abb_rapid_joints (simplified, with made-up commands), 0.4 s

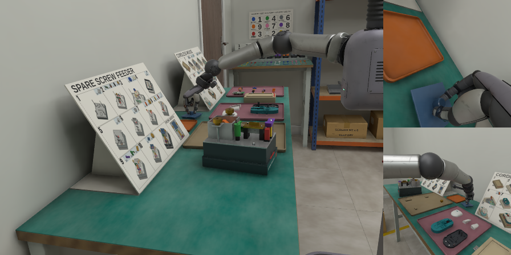R joints 101 41 56 62 -71 -34 3, 667 -244 30, 0 0 -100, 97 23 0, 3, tips 12 29 105, 13 53 106, 5 37 57, -8 35 50. Torso joints 690. Base. Camera 299 1001 369, 27 -91 -30, -96 -27 -6
MoveAbsJ [101.2,40.8,55.9,61.8,-70.6,-34.0,2.6], v10, fine, tool0;
g_MoveTo 3.4;
Set_thumb [12.2,29.3,105.1];
Set_index [13.1,53.4,106.2];
Set_middle [5.3,37.2,56.8];
Set_ring [-8.2,34.7,50.3];
Set_torso [690.0];
Set_base [0.0,0.0,0.0];

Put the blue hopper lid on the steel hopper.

MoveAbsJ [112.8,40.8,49.2,76.9,-78.2,-34.6,19.2], v200, fine, tool0;
g_MoveTo 0.0;
Set_thumb [12.6,35.9,103.2];
Set_index [13.9,46.7,104.6];
Set_middle [5.2,37.2,56.5];
Set_ring [-8.2,34.8,50.2];
Set_base [-0.1,0.0,0.0];
